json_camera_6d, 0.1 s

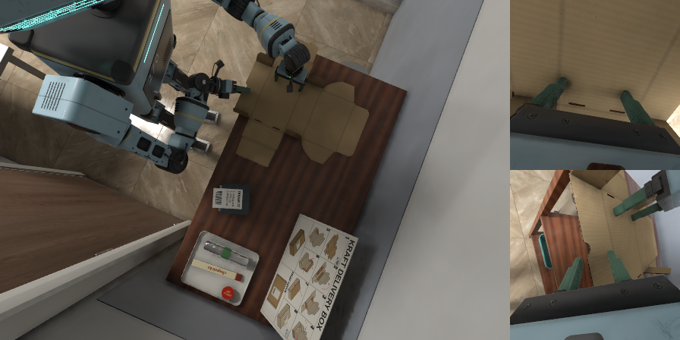R -48 -339 1152, 80 -3 60, 60 19 -78, 46. L 143 -369 1150, -2 12 99, -91 -40 3, 100. Base. Camera 1127, 0 -9 -100
{"right": {"position": [-0.048, -0.339, 1.152], "rotation": [0.086, -0.982, -0.168, 0.597, 0.186, -0.780], "gripper": 0.046}, "left": {"position": [0.143, -0.369, 1.150], "rotation": [-0.405, 0.906, -0.121, -0.914, -0.404, 0.034], "gripper": 0.100}, "base": [0.000, 0.000, 0.000]}

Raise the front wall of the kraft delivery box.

{"right": {"position": [-0.037, -0.335, 1.148], "rotation": [0.087, -0.981, -0.171, 0.598, 0.189, -0.779], "gripper": 0.046}, "left": {"position": [0.143, -0.368, 1.158], "rotation": [-0.402, 0.907, -0.124, -0.915, -0.401, 0.038], "gripper": 0.100}, "base": [0.000, 0.000, 0.000]}
